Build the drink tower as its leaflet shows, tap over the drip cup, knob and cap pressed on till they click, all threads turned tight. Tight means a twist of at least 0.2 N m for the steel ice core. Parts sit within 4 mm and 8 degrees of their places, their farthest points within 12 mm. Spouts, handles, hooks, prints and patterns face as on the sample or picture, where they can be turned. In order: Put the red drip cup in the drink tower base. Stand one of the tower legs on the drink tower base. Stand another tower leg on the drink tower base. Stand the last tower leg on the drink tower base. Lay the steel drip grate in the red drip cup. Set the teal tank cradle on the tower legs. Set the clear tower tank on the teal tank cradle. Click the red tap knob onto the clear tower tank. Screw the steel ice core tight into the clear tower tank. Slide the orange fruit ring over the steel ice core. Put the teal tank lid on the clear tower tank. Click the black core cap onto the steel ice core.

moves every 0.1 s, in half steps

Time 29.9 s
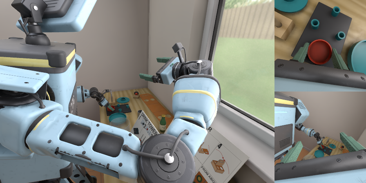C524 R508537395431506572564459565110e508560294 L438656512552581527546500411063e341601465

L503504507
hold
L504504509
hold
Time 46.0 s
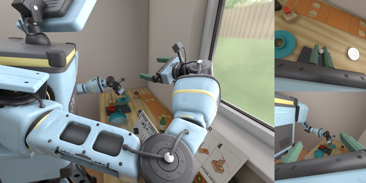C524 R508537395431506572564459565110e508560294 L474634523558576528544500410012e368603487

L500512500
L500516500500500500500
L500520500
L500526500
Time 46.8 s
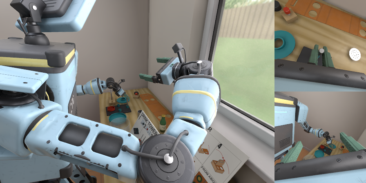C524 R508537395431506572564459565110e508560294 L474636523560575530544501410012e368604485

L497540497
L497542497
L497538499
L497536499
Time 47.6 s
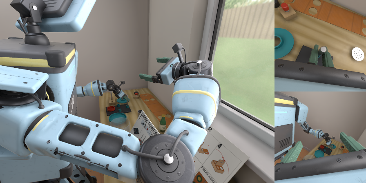C524 R508537395431506572564459565110e508560294 L474641523560574530544501410013e368605484

L497538497496500506500
hold
hold
L497522497
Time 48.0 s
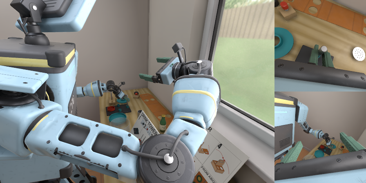C524 R508537395431506572564459565110e508560294 L474642523559575530544501410012e368605483

L497516497
L495510498
L494504496
L494502496
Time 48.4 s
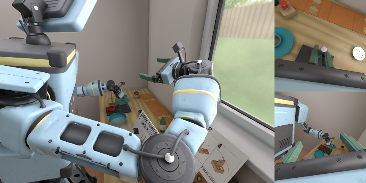C524 R508537395431507572564459565110e508560294 L474642523558576529544501410012e368605484

L497502497
L497502497
hold
L500500500500500500500
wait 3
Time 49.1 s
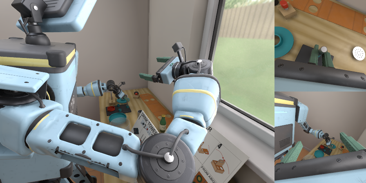C524 R508536395431507572563459565110e508560294 L474642523558576529544501410012e368605484

L500500500500500500527
hold
hold
hold
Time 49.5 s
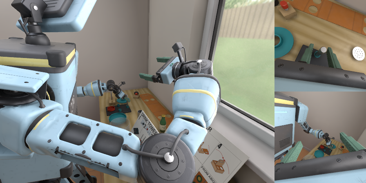C524 R508536395431507572564459565110e508560294 L474642523558576529544501410039e369605484

L497500499
L497474499498500501500
L497442497
L497422499
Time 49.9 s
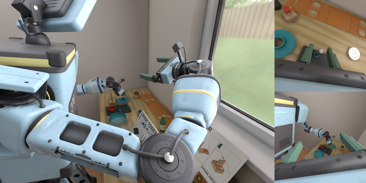C524 R508536395431507572564459565110e508560294 L473633522558576529544500410039e368603486

L497422499
L498446501
L497480499
L495498498
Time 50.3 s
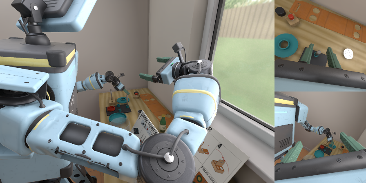C524 R508537395431506572564459565110e508560294 L473624522558576529544500410039e368600490

L494502496
hold
hold
L500500500501500502461
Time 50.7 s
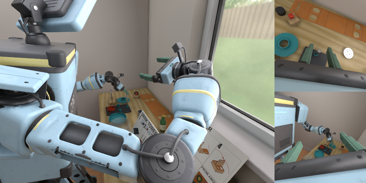C524 R508537395431506572564459565110e508560294 L472624522558576529544500410038e367600489

hold
L500500500500500500500
hold
hold
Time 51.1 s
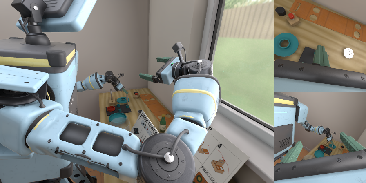C524 R508537395431507572564459565110e508560294 L472624522558576529544501410000e367600489

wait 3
L500502500
L500508500
L500512500
L500512500
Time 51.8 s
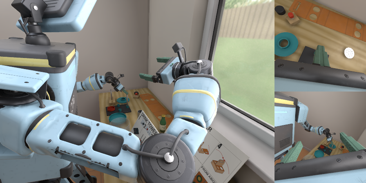C524 R508537395431506572564459565110e508560294 L472625522558576529544501410000e367600489

L501510502
L501514502
L500518500
L500524500
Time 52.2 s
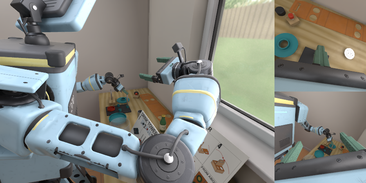C524 R508537395431506572564459565110e508560294 L473626522559575530544501410000e367600488

L500528500
L500534500
L498538501497500503500
L497544499
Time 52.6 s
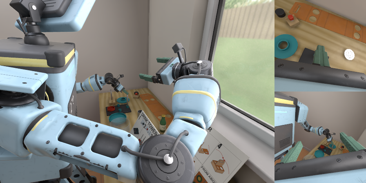C524 R508537394431506572564459565110e508560294 L473626522561573531544501410000e367601488

L496548500
L496552500
L496554500
L497554499
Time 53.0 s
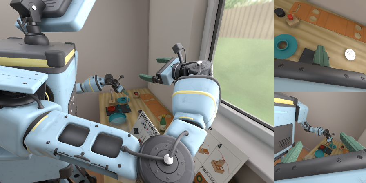C524 R508537394431506572564459565110e508560294 L473628522561573531544501410000e366602487

L496554500
L496554500
L495554498
L495554498
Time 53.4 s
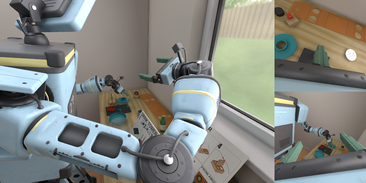C524 R508537394431506572564459565110e508560294 L474629522562572531544501410000e367602486

R503502507 L502504504498500501500
hold
L503504507
hold
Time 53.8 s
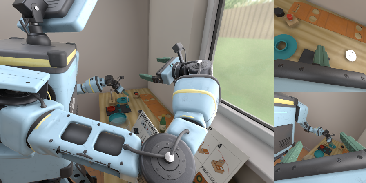C524 R508537395430507572563459565110e508560294 L474629523562572531544501410000e366603486

hold
hold
L496500500
L490494498
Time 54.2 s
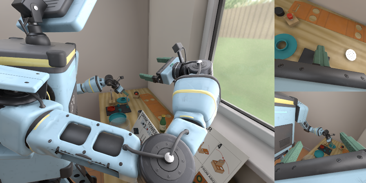C524 R508537395431507572564459565110e508560294 L473629523562573530544501410000e366602486

L482486495
L471478493500498500500
L455478502501492502500
L440482513499486503539
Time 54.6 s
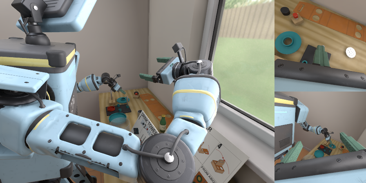C524 R508537395431507572563459565110e508560294 L466624522560573533547501412000e361601485

L428490530496478502500
R500502500 L417498544497472503500
L411506555497468503500
L407512561497466503500
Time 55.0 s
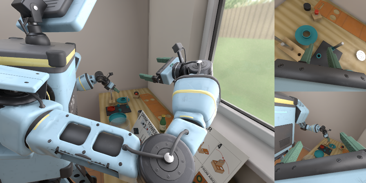C524 R508537395431507572564459565110e508560294 L447623532551575543565500424039e352600479

L405516562497464503500
L410514558497466503500
L423512549497470503500
L441508539497478503500
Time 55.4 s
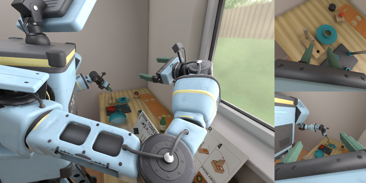C524 R508537395431507572564459565110e508560294 L429626544538577552581500441039e347601473

L459506527499484503500
L476506515501490502500
L488504508
hold
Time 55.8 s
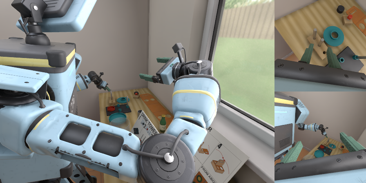C524 R508537395431507572564459565110e508560294 L425627547534577554584501446039e346601472

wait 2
L503504503
L507510506
L512518512
L515526519
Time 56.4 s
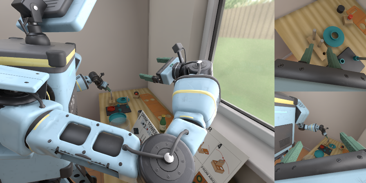C524 R508537395431507572564459565110e508560294 L426629549534577554584501446039e347601473

L520536524499500498500
L523542527
L522540525
L518530520
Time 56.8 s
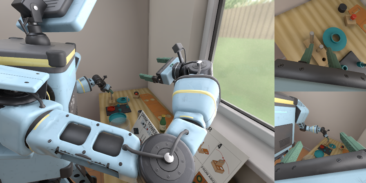C524 R508537395431507572564459565110e508560294 L431637554535577554584500446039e353603476

L513520514
L508512508
L502506504
hold
